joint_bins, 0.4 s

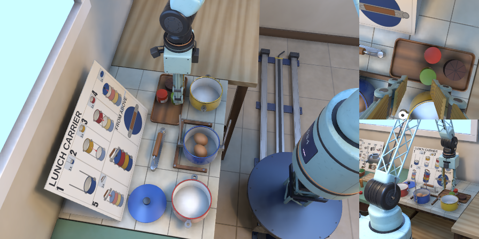R joints 8 33 125 2 22 -14, 631 -80 942, -1 2 -100, 6 -100 -2, 53. Torso joints 156. Camera 542 559 1836, 7 -50 -86, -99 -15 1

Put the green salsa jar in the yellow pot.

133 130 123 128 130 136 76 128
